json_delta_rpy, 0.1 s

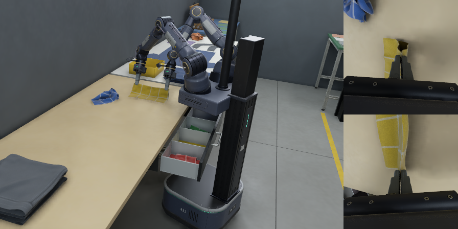R 344 67 870, -14 37 -92, 32 -86 -39, 2. L 541 141 870, -14 37 -92, 32 -86 -39, 2. Base. Camera -880 1708 1633, 52 -74 -42, -79 -61 8

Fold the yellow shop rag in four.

{"right": {"position": {"x": 0.6, "y": -4.3, "z": -3.7}, "rotation": {"roll": 1.5, "pitch": 0.5, "yaw": 0.1}, "grip": 0.00}, "left": {"position": {"x": 1.5, "y": -4.3, "z": -3.1}, "rotation": {"roll": 1.7, "pitch": 0.5, "yaw": 0.1}, "grip": 0.00}}
